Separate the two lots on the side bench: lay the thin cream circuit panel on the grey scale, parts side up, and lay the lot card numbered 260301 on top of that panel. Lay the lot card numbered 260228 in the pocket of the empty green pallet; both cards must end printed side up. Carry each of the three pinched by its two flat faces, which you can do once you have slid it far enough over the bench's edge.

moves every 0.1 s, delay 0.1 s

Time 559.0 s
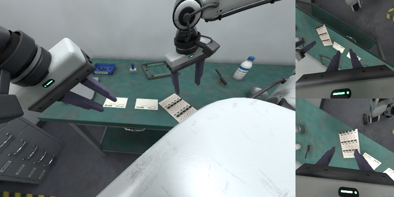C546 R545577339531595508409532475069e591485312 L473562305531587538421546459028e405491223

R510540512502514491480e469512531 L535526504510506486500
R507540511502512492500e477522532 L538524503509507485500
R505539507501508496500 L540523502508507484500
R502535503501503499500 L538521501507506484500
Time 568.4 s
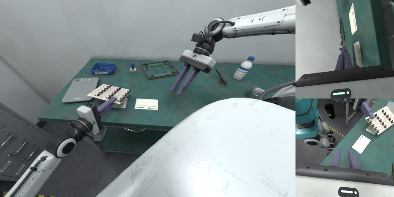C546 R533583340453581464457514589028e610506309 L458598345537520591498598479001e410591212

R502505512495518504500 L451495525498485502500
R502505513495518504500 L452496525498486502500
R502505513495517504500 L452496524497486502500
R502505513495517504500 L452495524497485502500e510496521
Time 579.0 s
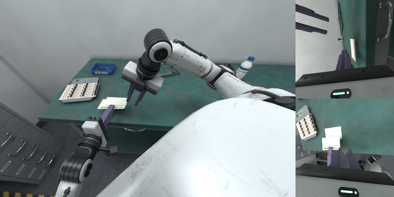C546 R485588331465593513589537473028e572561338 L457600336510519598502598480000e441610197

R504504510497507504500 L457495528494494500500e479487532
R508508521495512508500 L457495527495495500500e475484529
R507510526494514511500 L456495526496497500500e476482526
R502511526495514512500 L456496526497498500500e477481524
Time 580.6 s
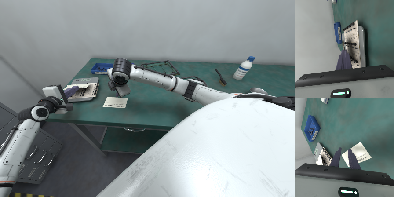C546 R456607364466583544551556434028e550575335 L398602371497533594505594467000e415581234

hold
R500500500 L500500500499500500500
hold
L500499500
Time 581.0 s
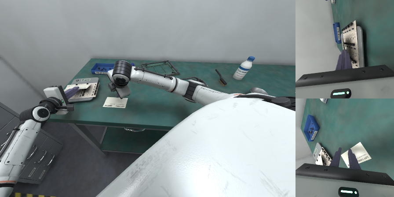C546 R456608364465583544550556434028e551575335 L398603371497534594505594466000e415582234

hold
L500500500499500500528
L500498500492500499500
L501496500485500498500
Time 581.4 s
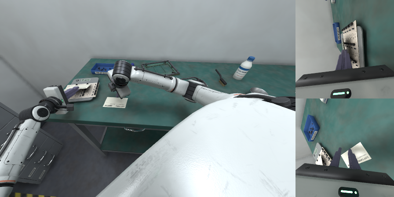C546 R456608364465583544551556434028e551575335 L398603371497536593505593464000e415581234

L501496498482500497500
L500499495483500497500
L500500492489500499500
L501500490494500500500
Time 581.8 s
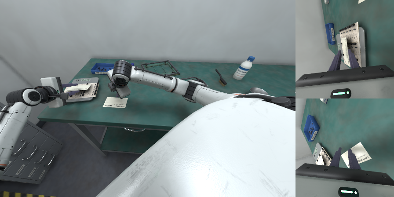C546 R456608364465583544551556435028e551575335 L398601370499557582508582443028e414572240

L501499488497500500500
L502494488498500499500
L502483488
L503470487
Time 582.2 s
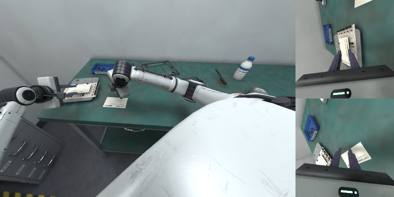C546 R456608364465583544551556435028e551575335 L399600364499561579509579439028e412573238

L504464481
L507462476e484496485
L510461470e483495483
L512464468e485496484
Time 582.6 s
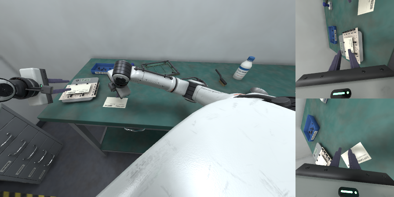C546 R456608364465583544551556434028e551575335 L402584355499561579509579440028e406572233

L508478479
L503493493
hold
hold
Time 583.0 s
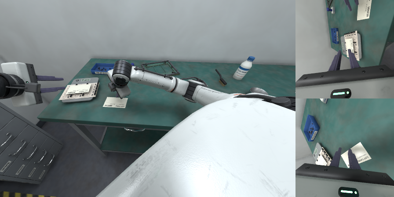C546 R456607364465583544551556434028e551575335 L404576348499561579509579439028e402571228

hold
L500500500
R500503500
R500508500
R500511500
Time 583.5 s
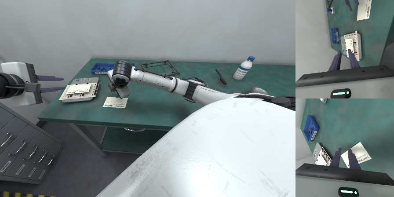C546 R456608364465583544551556434028e551575335 L404576348499561579509579439028e402571228

R500512500
R495509493502500501500
R487504481505500504500
R479501471508500506500
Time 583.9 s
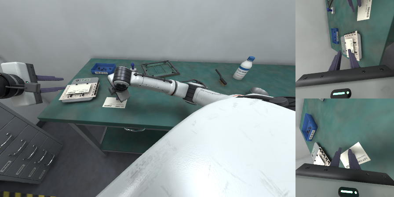C546 R454612363464581546550559436028e551577333 L404576348499561579509579439028e402571228

R477501468508500506500
R477501468508500506500
R477502468508500507500
R477502468508500507500
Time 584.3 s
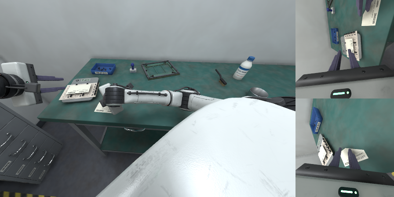C546 R445611350457571556543571444027e545583329 L404576348499561579509579439028e402571228

R477502467508499507500
R477501468508499506500
R476502467507499506500
R481502475505499505500
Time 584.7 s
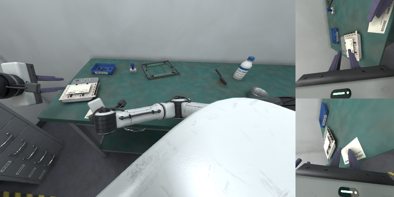C546 R436610337451558565536581454027e537589323 L404576348499561579509579439028e402571228

R491502487
hold
R499503499499500500500
hold
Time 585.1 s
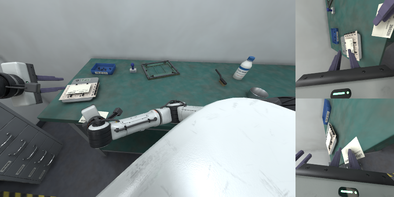C546 R432610332449554567533584457028e533591319 L404576348499561579509579439028e402571228

hold
R499503490
R498501482500500500500
R498495481505502503500
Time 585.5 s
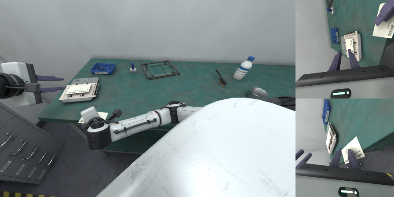C546 R432610330449554567533584457027e532592318 L404576348499561579509579439028e402571228

R499489485510505506500
R498490485513507508500
R497496481514507508500
R496499479514506508500
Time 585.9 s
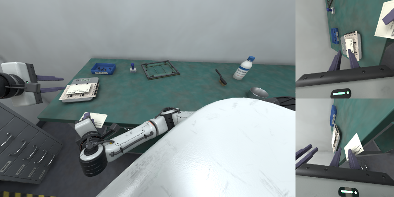C546 R431607322450538578522592469028e527595312 L404576348499561579509579439028e402571228

R497500479514506508500
R497503481513506508500
R497507484513506508500e492512469
R498516491512505508500e500516466
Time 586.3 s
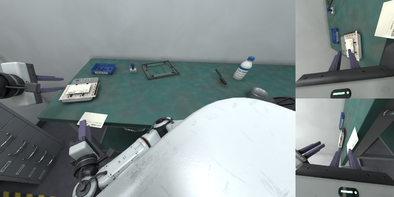C546 R430608314455515588508599487028e520598302 L404576348499561579509579439028e402571228

R500523499510504506500e502512473
R501517509506503503500
R501508516503501501500
R502502520
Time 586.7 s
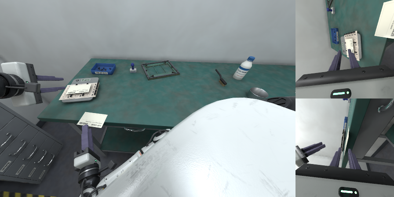C546 R430615315460500592500600500028e520603291 L404576348499561579509579439028e402571228

R501500518
R501500511499500500500
R500500504
hold
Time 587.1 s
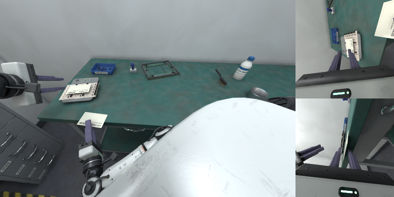C546 R430615321460500591500600500028e522602295 L404576348499561579509579439028e402571228

hold
R500500500500500500472
hold
hold
hold
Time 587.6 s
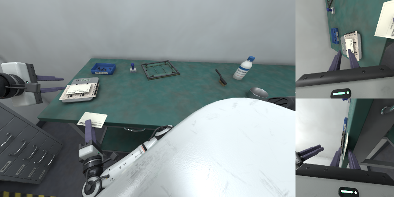C546 R430615321460500591500600500016e522602295 L404576348499561579509579439028e402571228

hold
hold
R500492500
R501477500
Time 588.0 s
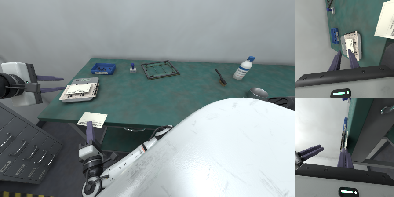C546 R430615321460500591500600500000e522602295 L404576348499561579509579439028e402571228

R506469505500499500500
R513470515499499500500
R520474526498499500500
R525477533497498500500e530490535
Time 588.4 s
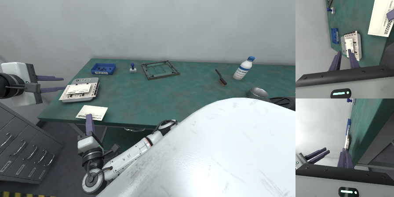C546 R434603325458502591500600498000e525601301 L404576348500561579509579439028e402571228

R528479537497497500500
R528480539497497500500
R528481539497498500500
R529483538497498500500
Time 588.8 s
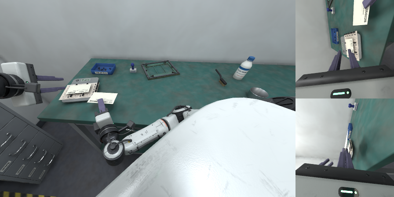C546 R446593341454507589501600493000e540596316 L404576348500561579509579439028e402571228

R530486538496497500500e543476525
R530489538496497500500e546471523
R530491539496497500500e547469518
R530495539496497500500e549466514
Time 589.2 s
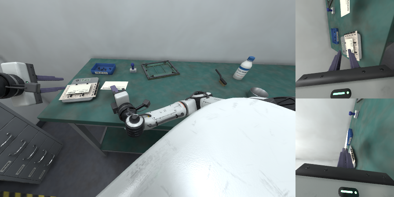C546 R459588358450512586502599487000e560586327 L404576348500561579509579439028e402571228

R531498539496497500500
R532501540495496500500
R532504540494495500500
R532506540494496499500
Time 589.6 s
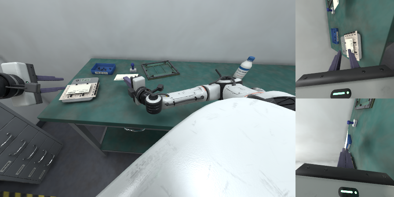C546 R473587375445518582503598480000e581570331 L404576348500561579509579439028e402571228

R532507539494496499500
R532507540494495500500
R533507540494495500500
R532508539494495499500
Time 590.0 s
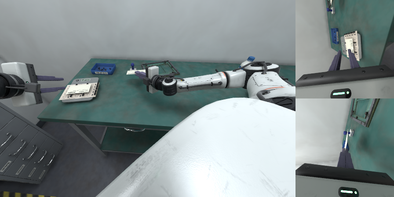C546 R487590393440525576505596472000e597553328 L404576348500561579509579439028e402571228

R532507539494495499500
R532507540494496499500
R532507540495496500500
R532507539495495500500
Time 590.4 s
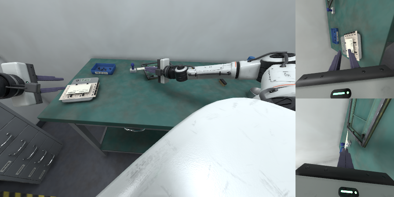C546 R501593410435532569508593464000e603544325 L404576348499561579509579439028e402571228

R532509539494495499500
R531507539494496499500
R531508538494496499500
R530510535495496499500
